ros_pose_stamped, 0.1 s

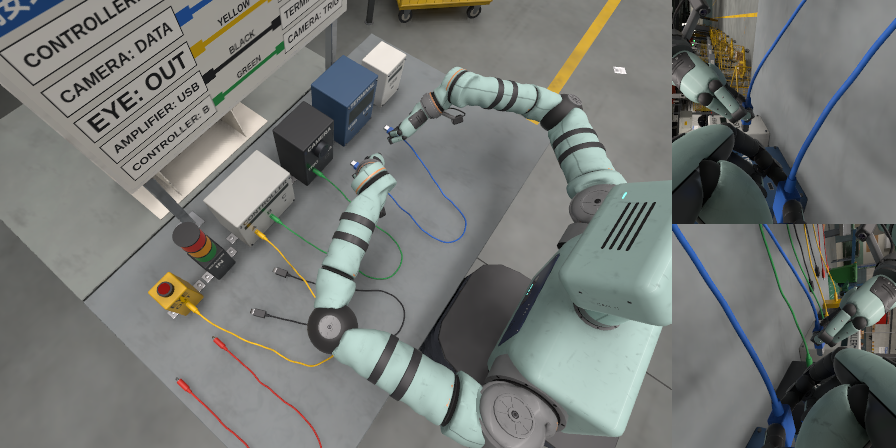R 592 -228 85, 57 -1 -82, 2 100 0, 6, tips 14 26 90, 15 51 92, 6 37 53. L 595 -84 84, 57 -1 -82, 2 100 1, 6, tips 14 -25 90, 15 -51 92, 6 -37 54. Base. Camera 377 329 821, 22 -32 -92, -79 -61 2
right_pose: {position: {x: 0.5925, y: -0.2284, z: 0.0850}, orientation: {x: 0.012, y: 0.954, z: -0.002, w: 0.300}}
right_gripper: {position: 0.0059}
right_thumb: {thumb_x: 0.0143, thumb_y: 0.0256, thumb_z: 0.0901}
right_index: {index_x: 0.0150, index_y: 0.0510, index_z: 0.0915}
right_middle: {middle_x: 0.0056, middle_y: 0.0371, middle_z: 0.0534}
left_pose: {position: {x: 0.5954, y: -0.0842, z: 0.0841}, orientation: {x: 0.010, y: 0.954, z: 0.000, w: 0.299}}
left_gripper: {position: 0.0060}
left_thumb: {thumb_x: 0.0144, thumb_y: -0.0253, thumb_z: 0.0902}
left_index: {index_x: 0.0153, index_y: -0.0507, index_z: 0.0915}
left_middle: {middle_x: 0.0055, middle_y: -0.0371, middle_z: 0.0535}
base: {forward: 0.0000, left: 0.0000, turn_left: 0.000}

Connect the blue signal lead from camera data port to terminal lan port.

right_pose: {position: {x: 0.6179, y: -0.2537, z: 0.0975}, orientation: {x: 0.006, y: 0.954, z: -0.001, w: 0.299}}
right_gripper: {position: 0.0000}
right_thumb: {thumb_x: 0.0153, thumb_y: 0.0331, thumb_z: 0.0871}
right_index: {index_x: 0.0165, index_y: 0.0430, index_z: 0.0875}
right_middle: {middle_x: 0.0056, middle_y: 0.0368, middle_z: 0.0536}
left_pose: {position: {x: 0.6181, y: -0.0817, z: 0.0971}, orientation: {x: 0.002, y: 0.953, z: 0.002, w: 0.302}}
left_gripper: {position: 0.0000}
left_thumb: {thumb_x: 0.0154, thumb_y: -0.0309, thumb_z: 0.0880}
left_index: {index_x: 0.0163, index_y: -0.0442, index_z: 0.0880}
left_middle: {middle_x: 0.0056, middle_y: -0.0368, middle_z: 0.0537}
base: {forward: 0.0001, left: 0.0000, turn_left: 0.000}
